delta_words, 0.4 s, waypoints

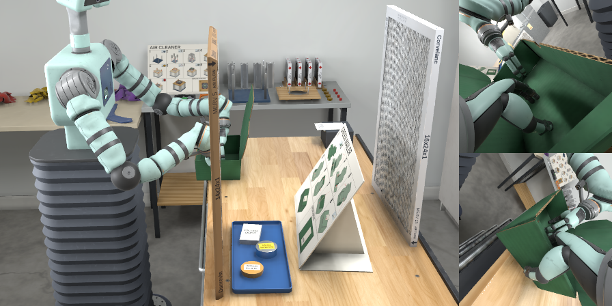R -58 845 1828, 32 95 -8, 7 6 100, 28, tips 12 24 103, 17 64 106, 4 64 105. L -47 855 1981, 7 100 -1, 2 1 100, 48, tips 13 -8 105, 18 -68 106, 3 -70 105. Base. Camera 1821, -1 39 92, 100 2 0

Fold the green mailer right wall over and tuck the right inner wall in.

R right 5 up 7 away 5 tipnear 9 cw 1 tipleft 13 open 5t500498501i500502500m500502500 L right 1 down 10 away 2 tipaway 1 close 17t501495499i500504500m500499500 B500500500
